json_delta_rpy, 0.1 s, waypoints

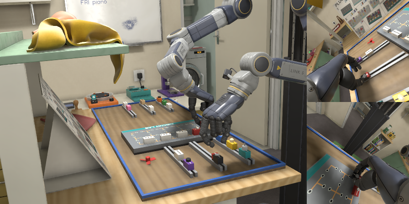R 390 44 71, 0 0 -100, -100 1 0, 13, tips 15 32 124, 23 60 125, 6 59 125, -10 43 56, -22 42 51. L 462 283 87, 0 0 -100, -100 0 0, 26, tips 15 -26 124, 24 -67 125, 6 -67 125, -10 -40 66, -22 -39 60. Base. Camera 881 1039 424, -29 -92 -24, -95 32 -6

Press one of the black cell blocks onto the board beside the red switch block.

{"right": {"position": {"x": -1.2, "y": -1.8, "z": -7.3}, "rotation": {"roll": 0.0, "pitch": 0.6, "yaw": 3.2}, "grip": 0.00, "thumb": {"thumb_x": 1.9, "thumb_y": 19.4, "thumb_z": -7.1}, "index": {"index_x": -0.8, "index_y": -8.8, "index_z": -2.8}, "middle": {"middle_x": -0.8, "middle_y": -10.7, "middle_z": -5.2}, "ring": {"ring_x": -0.3, "ring_y": -0.5, "ring_z": 0.5}, "little": {"little_x": 1.2, "little_y": -1.8, "little_z": 1.5}}, "left": {"position": {"x": 0.0, "y": 0.1, "z": 0.0}, "rotation": {"roll": 0.2, "pitch": 0.1, "yaw": -0.2}, "grip": 0.26, "thumb": {"thumb_x": 0.1, "thumb_y": 0.2, "thumb_z": 0.0}, "index": {"index_x": -0.6, "index_y": 0.4, "index_z": 0.0}, "middle": {"middle_x": 0.0, "middle_y": -0.1, "middle_z": 0.0}, "ring": {"ring_x": 0.0, "ring_y": 0.0, "ring_z": -0.1}, "little": {"little_x": 0.2, "little_y": 0.1, "little_z": 0.0}}, "base": {"forward": 0.5, "left": 0.7, "turn_left": 0.0}}
